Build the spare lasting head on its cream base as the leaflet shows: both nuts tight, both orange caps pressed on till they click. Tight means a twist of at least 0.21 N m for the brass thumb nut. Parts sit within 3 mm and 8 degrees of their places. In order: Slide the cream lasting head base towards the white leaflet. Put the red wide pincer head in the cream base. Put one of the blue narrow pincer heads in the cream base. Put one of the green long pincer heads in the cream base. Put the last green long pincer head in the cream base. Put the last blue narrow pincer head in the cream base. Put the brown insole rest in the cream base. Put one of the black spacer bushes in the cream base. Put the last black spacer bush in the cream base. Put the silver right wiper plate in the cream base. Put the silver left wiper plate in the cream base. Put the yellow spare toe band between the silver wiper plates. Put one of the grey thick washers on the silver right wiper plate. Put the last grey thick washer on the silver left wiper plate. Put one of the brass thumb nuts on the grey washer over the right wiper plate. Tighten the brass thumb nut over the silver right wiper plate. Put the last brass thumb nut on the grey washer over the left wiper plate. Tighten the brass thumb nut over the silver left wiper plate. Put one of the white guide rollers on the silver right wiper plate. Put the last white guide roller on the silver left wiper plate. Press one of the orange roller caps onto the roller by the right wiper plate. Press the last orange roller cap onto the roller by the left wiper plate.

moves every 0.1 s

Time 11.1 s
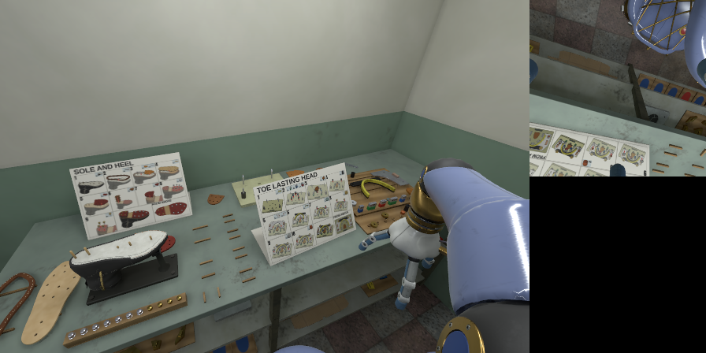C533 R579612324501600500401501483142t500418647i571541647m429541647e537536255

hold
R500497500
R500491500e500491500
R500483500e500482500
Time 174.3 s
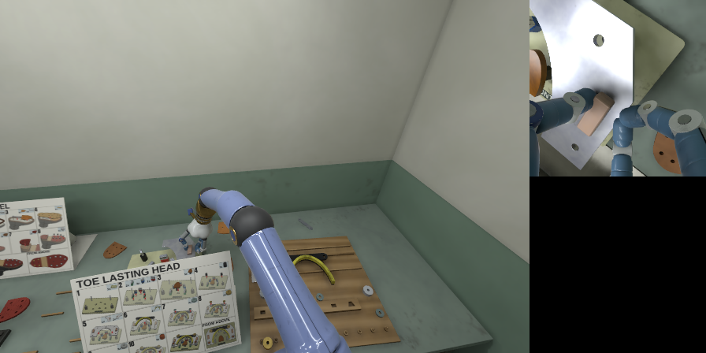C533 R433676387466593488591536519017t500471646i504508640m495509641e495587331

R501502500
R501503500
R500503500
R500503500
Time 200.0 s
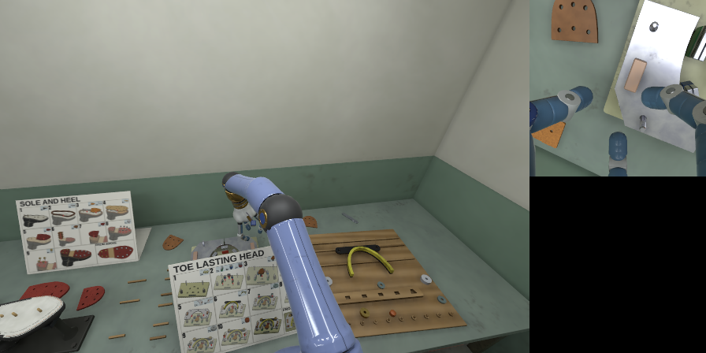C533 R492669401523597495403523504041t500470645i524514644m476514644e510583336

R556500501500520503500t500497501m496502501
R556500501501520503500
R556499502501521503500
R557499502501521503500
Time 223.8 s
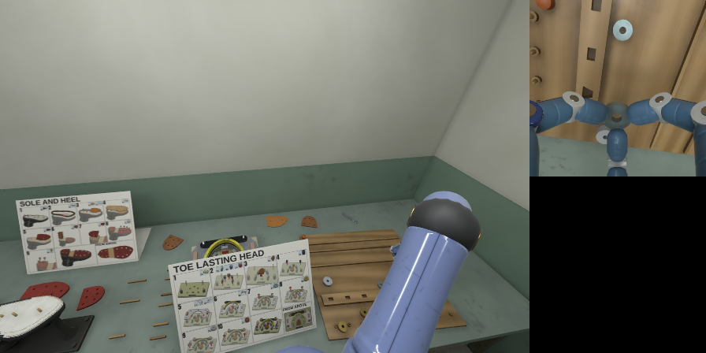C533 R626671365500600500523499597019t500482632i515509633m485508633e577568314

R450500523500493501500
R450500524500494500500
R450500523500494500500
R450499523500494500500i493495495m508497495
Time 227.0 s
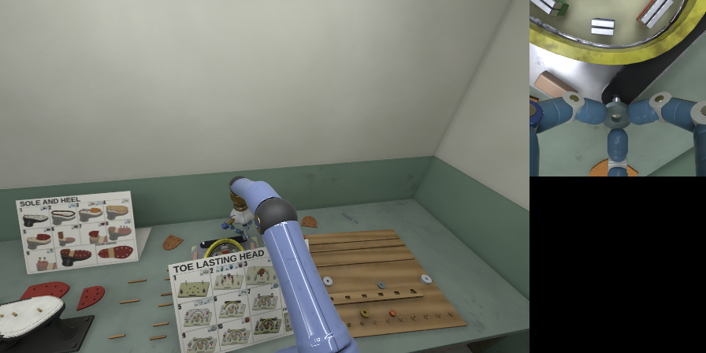C533 R479677407500600500463500593019t500482632i515508633m485509633e508586336

R500500500500500500500
hold
hold
hold
R501501500
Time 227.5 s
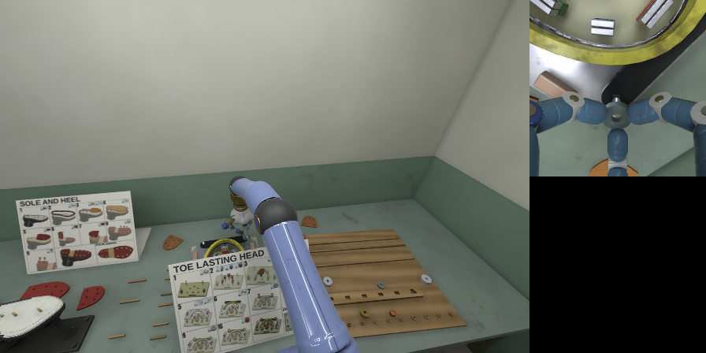C533 R479677407500600500463500593019t500482632i515508633m485509633e508586336

R501503499
R500504499
R500505500
R500506500
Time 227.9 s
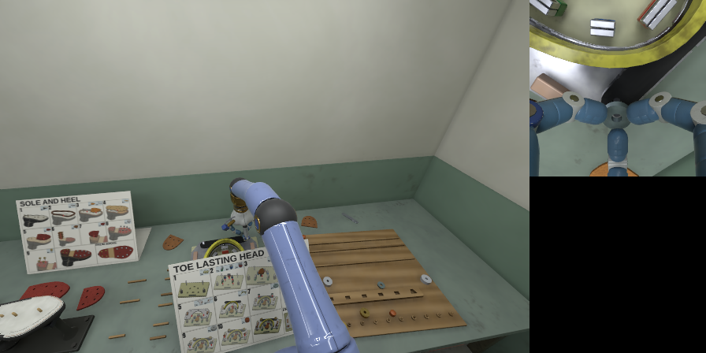C533 R479679407500600500463500593019t500482632i515508633m485509633e508587337

R500506500
R500505500
R500505500
R500505500
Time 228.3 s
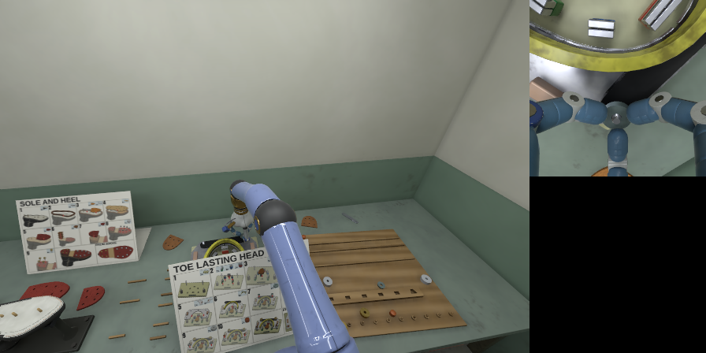C533 R479682407500600500463500593019t500482632i515508633m485509633e508588337

R500505500
R500505500
R500506500
hold
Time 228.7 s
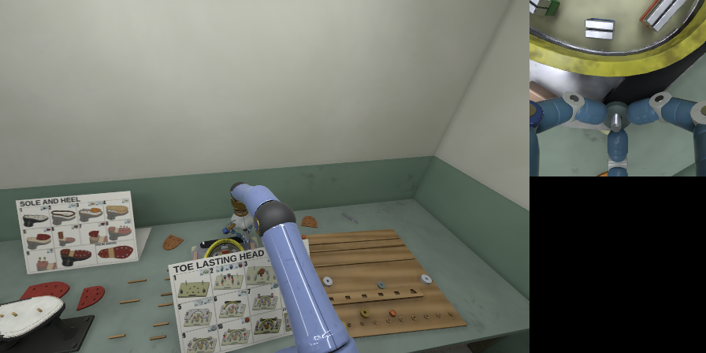C533 R479684407500600500463500593019t500482632i515508633m485509632e507589338

hold
hold
Rt500502499i496497497m505498497
Rt500501500i499500500m501500500
Rt500499500i501501500m499500500
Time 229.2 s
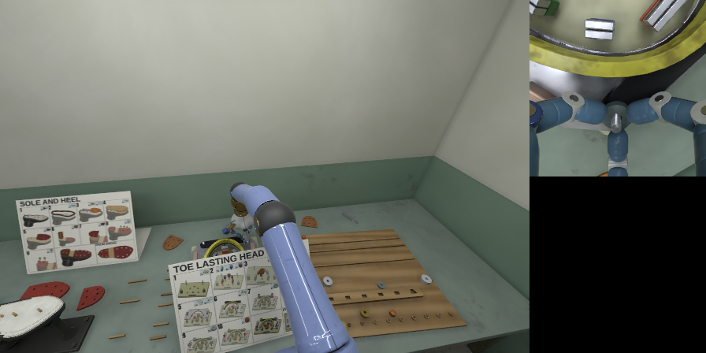C533 R479684407500600500463500593019t500481632i515508633m485509632e507589338

Rt500498500i502501500m498501500
Rt500497500i502502500m497501500
Rt500495500i505503500m495503500
Rm495503500
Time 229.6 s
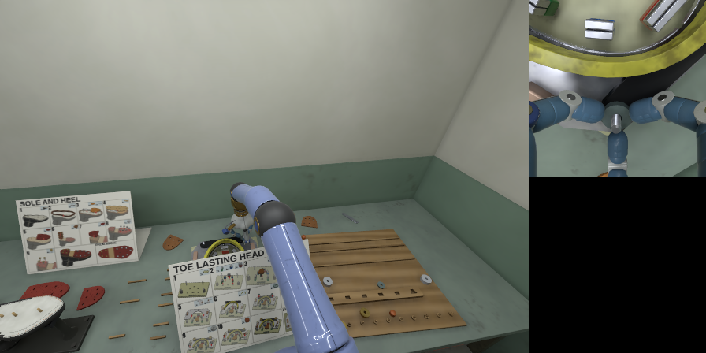C533 R479684407500600500463500593024t500479633i517510633m483510632e507589338

hold
hold
hold
R501496499
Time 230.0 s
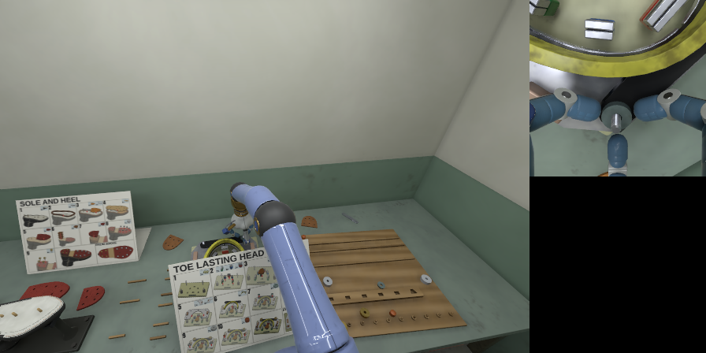C533 R479684407500600500463500593032t500476632i521512633m479512632e507589338

R501487499
R507481498500502500500
R520481493500505500500
R535484488500509500500t500498500i502501500m498501500
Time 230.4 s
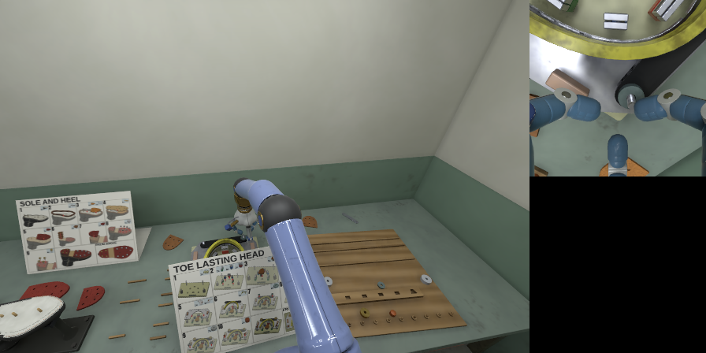C533 R485677405500600500468499595033t500476632i521512633m479512632e510583336

R546489484500512500500
R552493482499514500500i502501500
R554497481499514500500i501501500
R554498481499514499500
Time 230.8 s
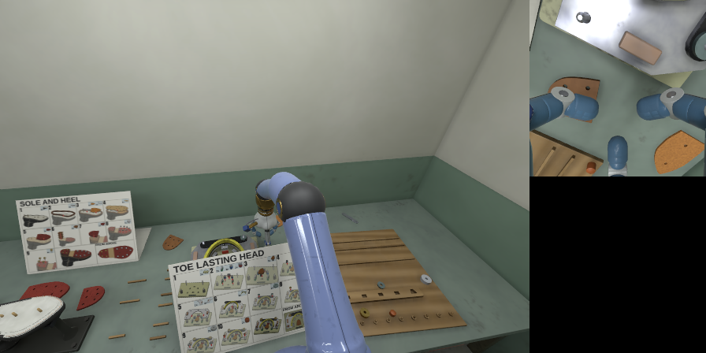C533 R503675399499600501484499599037t500474632i523513633m477513633e519570330

R555499481499514499500
R554499481499514500500
R553500482500514500500
R554500482500514499500
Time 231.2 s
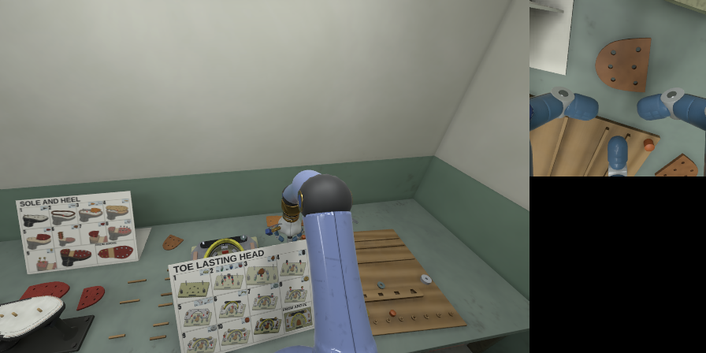C533 R526675391500600501504499600037t500474632i523513633m477513633e529563326

R553499481499514499500
R553499481499514500500
R554500481500514500500
R554500482500514500500
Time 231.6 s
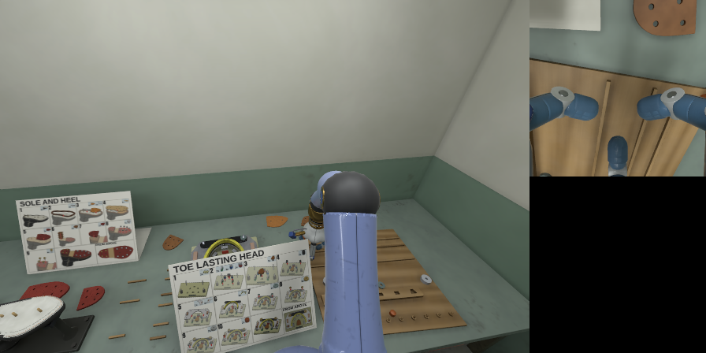C533 R548675383500600501524499597037t500474632i523513633m477513633e538559322

R553499482499514500500
R553500481499514500500
R554500481500514499500
R554500481500514499500
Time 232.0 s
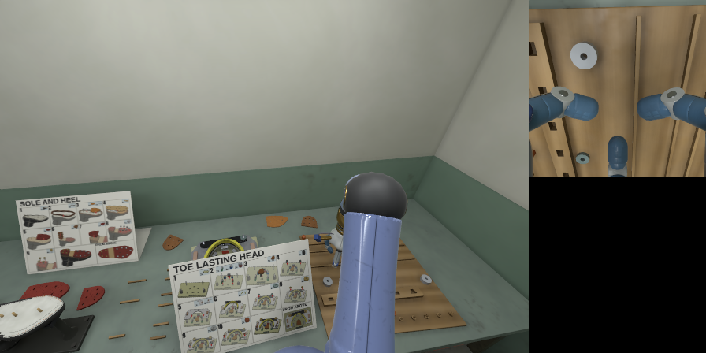C533 R570675375500600500543500590037t500474632i523513633m477513633e547557319

R554500482500514500500
R552501482500514500500
R551503482500514500500
R548506483500513499500
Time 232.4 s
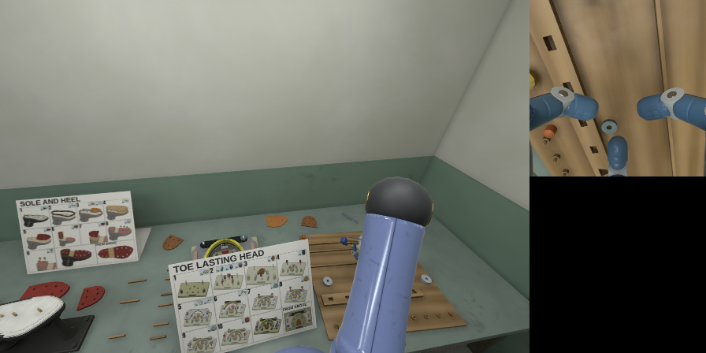C533 R595675367499600500563500578037t500474632i523513633m477513633e557559318

R545510485499512499500
R541514487500510500500
R535521488500509500500
R526524490500507499500
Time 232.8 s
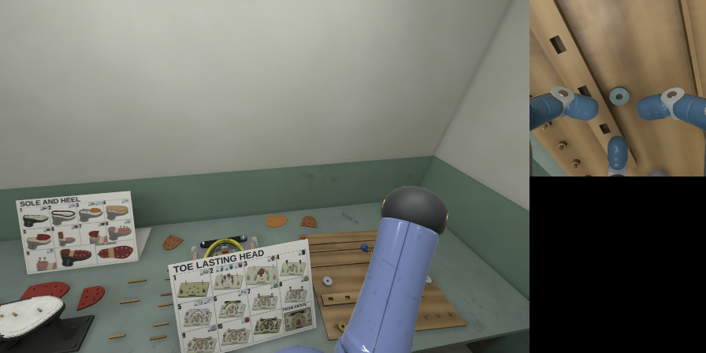C533 R611683361499600500573501568037t500474632i523513633m477513633e566564319

R514524495500504499500
R506518498
R502510499
hold
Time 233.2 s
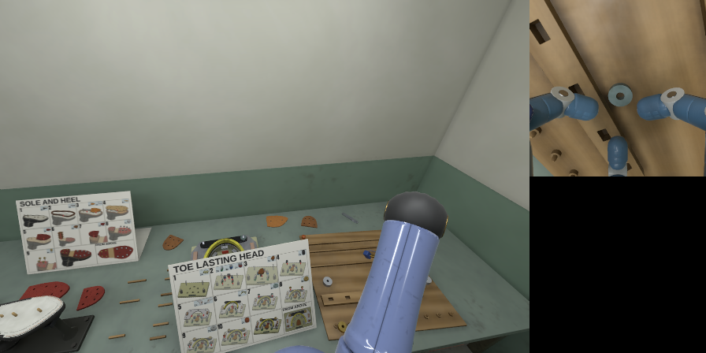C533 R613689360500600500575500566037t500474632i523513633m477513633e570569321

hold
hold
R494498499501497502500t500495500i504502500m496502500
R488497499502494505500t500491504i509505505m491505505
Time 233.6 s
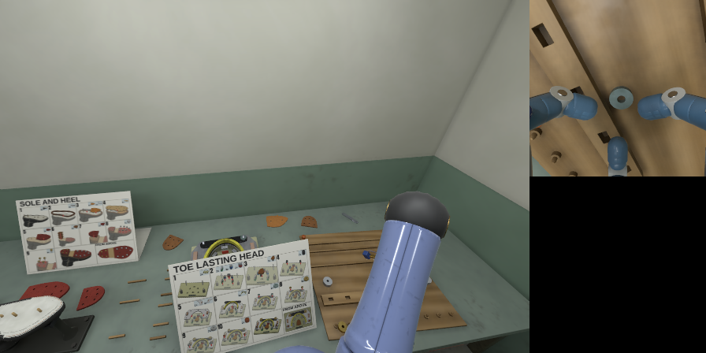C533 R613689360499600500574500568038t500473632i523514633m476514633e570569321

R481495498502491508500t500488510i513507512m488507512
R476494498502488511500t500487513i511506512m487508513
R474493497502487512500i508505508
R475495497502488511500
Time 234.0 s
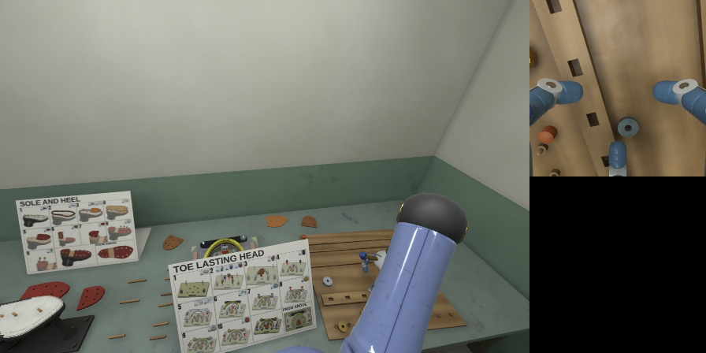C533 R602686359484599502560508580072t500457646i538522646m461523646e573566316

R482502498501491508500
R490509499500495505500
R496513500500498503500t500498500
R499513500
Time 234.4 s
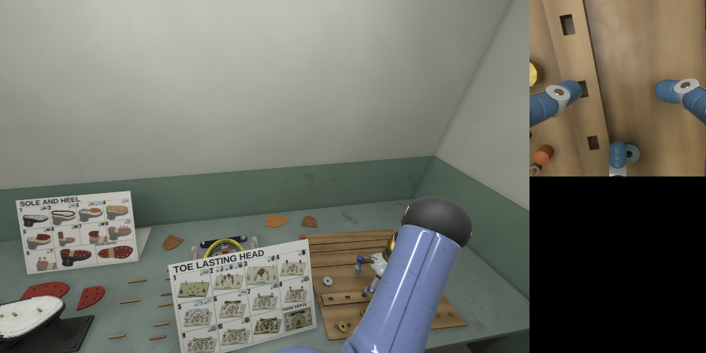C533 R598689359478597501554511583073t500456646i539522646m461523646e576568316

R500509500
hold
hold
hold
R500501500
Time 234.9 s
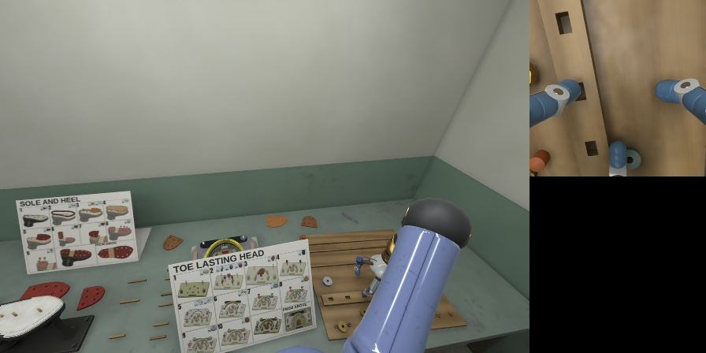C533 R598691359477597501554511583074t500455647i539522646m461523646e577569317

R500503500
R500504500
R500504500
R500504500
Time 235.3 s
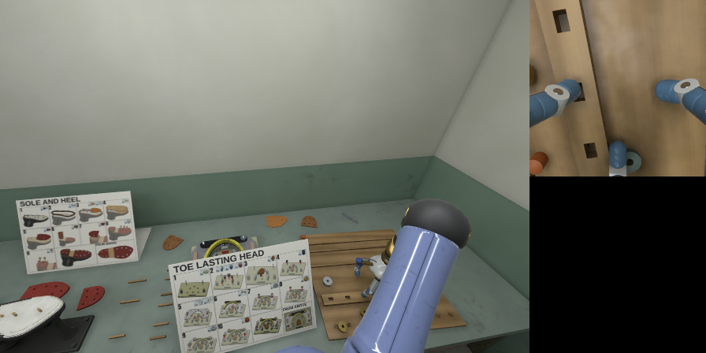C533 R598692359477597502554511583074t500455647i539522646m461523646e577570317

R500500500
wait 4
Rm500500501
R500500500
R503500502
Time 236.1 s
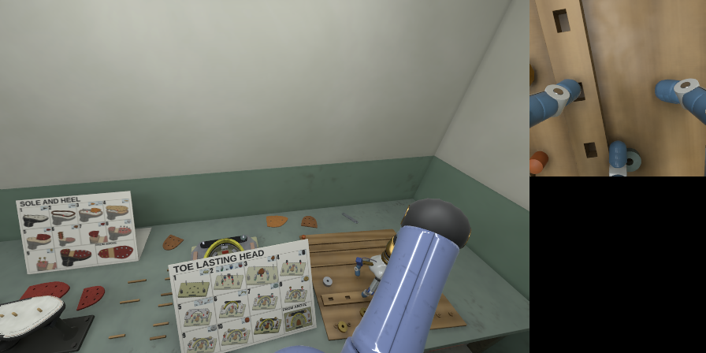C533 R598692359478597501554511583074t500455647i539522646m461523647e577570317

R506500503
R509500505m499500500
R510500505
R509500505m498501500
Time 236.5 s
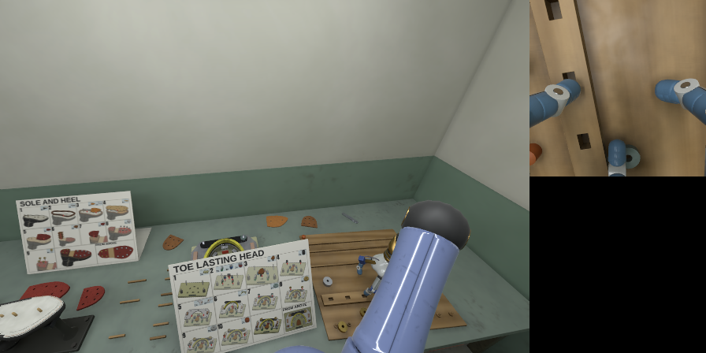C533 R600692360477597501554511583073t500455647i539522646m462521647e578572318

R509500505m498502500
R509500506
R509500506
R509500505m498502500
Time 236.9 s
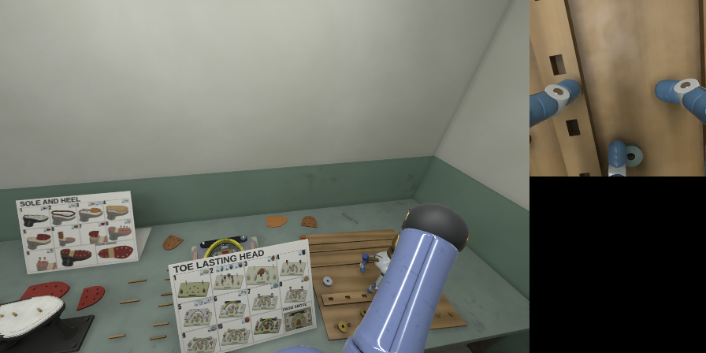C533 R604692363477597501554511583074t500455647i539522646m461522647e580574319

R509500505m499502500
R507498504
R505495503t500502498i497498497m502500498
R504492501500501499500t500507493i492495491m507496492
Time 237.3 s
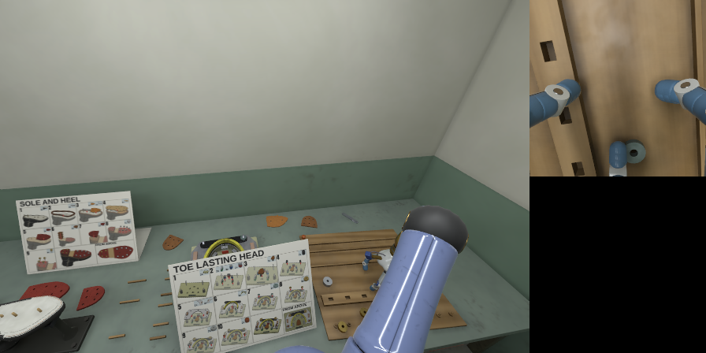C533 R607692364477597501554512583074t500455647i539522646m460523647e581576319

R506491500500503497500t500511489i489493487m510494488
R512493500499506494500t500512488i490494489m511493488
R520497501499510491500t500510492i492496494m509494493
R525500503498513489500i497499498m503498497
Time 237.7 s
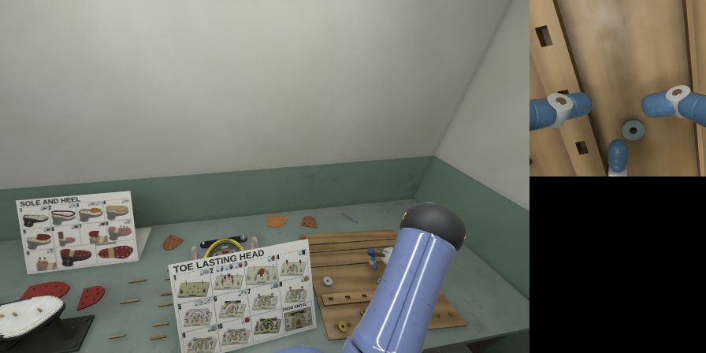C533 R613689365485599502562508578045t500469634i526515633m473515633e579574319

R527500503498514488500t500504499i497499500m503498499
R521500502498511490500t500501502i499499500m502499499
R515500501498508493500t500495504i495497498m506497498
R508499501498504496500t500496501i500499500m501499500
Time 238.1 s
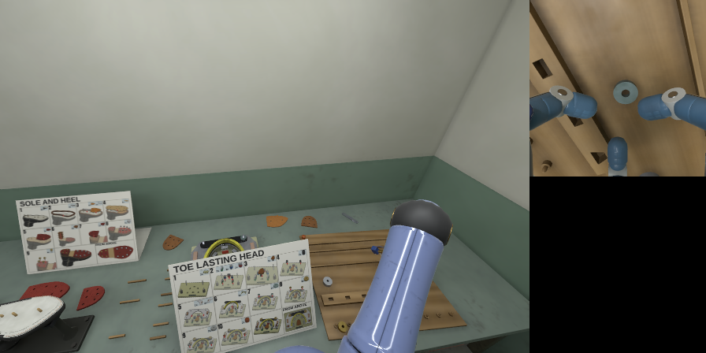C533 R622689366498600501574501567038t500471635i523513632m477513632e576576323

R503499501t500502498
R500500500500500499500
hold
hold
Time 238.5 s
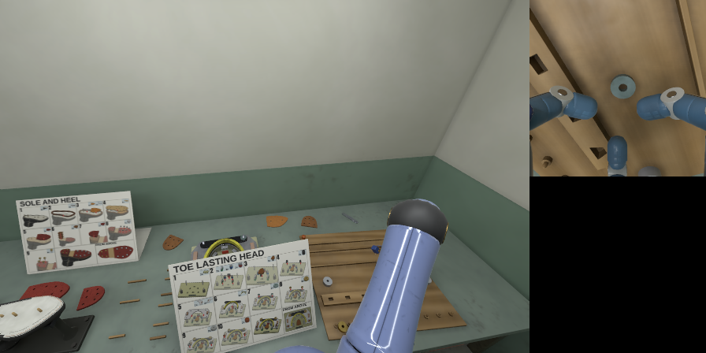C533 R623689366500600500575500566037t500473633i523513632m477513632e575576323

R498503502500502500500
R496507504500505500500
R494514506500506500500
R494518505500505500500
